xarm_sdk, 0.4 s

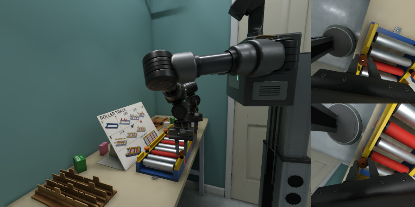R 334 -101 84, 0 0 -100, 88 47 0, 27. L 385 172 84, 0 0 -100, 100 -9 0, 26. Base. Camera 327 861 452, 24 -95 -18, -97 -23 -5
right.set_servo_cartesian([334.0, -101.2, 84.1, -179.8, 0.0, 118.0])
right.set_gripper_position(208)
left.set_servo_cartesian([384.8, 172.3, 84.0, -180.0, -0.1, 85.1])
left.set_gripper_position(201)
base.move(0.0, 0.0, 0.0)

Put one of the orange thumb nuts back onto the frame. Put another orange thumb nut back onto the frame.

right.set_servo_cartesian([333.7, -100.3, 83.4, -179.7, 0.0, 60.2])
right.set_gripper_position(162)
left.set_servo_cartesian([386.5, 170.9, 83.8, -180.0, 0.0, 27.2])
left.set_gripper_position(162)
base.move(0.2, 0.0, 0.0)
